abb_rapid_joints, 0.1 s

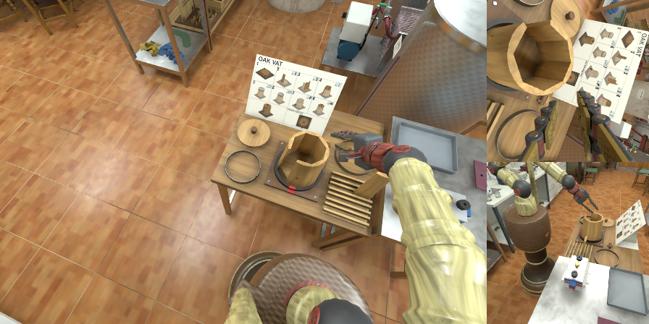R joints -5 -56 96 80 50 31 13, 543 159 1108, 52 45 -73, 51 52 68, 27. Torso joints 289. Base. Camera 26 225 1760, 38 23 -90, 53 -85 0
MoveAbsJ [-5.2,-55.7,96.4,80.3,50.1,31.3,13.3], vmax, fine, tool0;
g_MoveTo 27.3;
Set_torso [289.2];
Set_base [0.0,0.0,0.0];

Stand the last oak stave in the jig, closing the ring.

MoveAbsJ [-3.0,-54.1,96.3,78.1,48.3,34.9,4.1], vmax, fine, tool0;
Set_base [0.1,0.0,0.0];
